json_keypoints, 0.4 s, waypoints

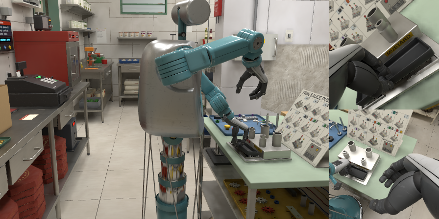R 258 -323 334, -35 43 -83, 94 13 -33, 40, tips 15 19 125, 21 74 125, 4 74 125. L 313 -82 44, 0 0 -100, -98 -20 0, 0, tips 15 -39 124, 24 -52 126, 7 -54 125. Base. Camera -53 -1414 529, 1 97 -23, 100 -1 0
{"right": {"points": [300.4, -374.7, 433.9, 230.1, -326.6, 344.2, 286.5, -318.9, 324.4], "thumb": [15.2, 19.0, 124.6], "index": [21.1, 74.4, 125.1], "middle": [4.2, 74.0, 124.9]}, "left": {"points": [312.9, -81.4, 164.2, 303.6, -83.7, 44.2, 323.1, -79.7, 44.2], "thumb": [15.4, -38.8, 123.7], "index": [23.8, -51.6, 125.6], "middle": [6.5, -53.5, 125.1]}, "base": [0.0, 0.0, 0.000]}

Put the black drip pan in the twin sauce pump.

{"right": {"points": [300.6, -374.8, 433.9, 230.4, -326.7, 344.1, 286.6, -319.0, 324.4], "thumb": [15.3, 19.1, 124.6], "index": [21.1, 73.9, 125.2], "middle": [4.1, 73.6, 124.2]}, "left": {"points": [312.8, -81.3, 154.5, 303.4, -83.7, 34.5, 323.0, -79.8, 34.5], "thumb": [16.8, -47.7, 120.7], "index": [22.3, -46.2, 123.5], "middle": [6.4, -50.2, 123.5]}, "base": [-0.1, 0.2, 0.000]}
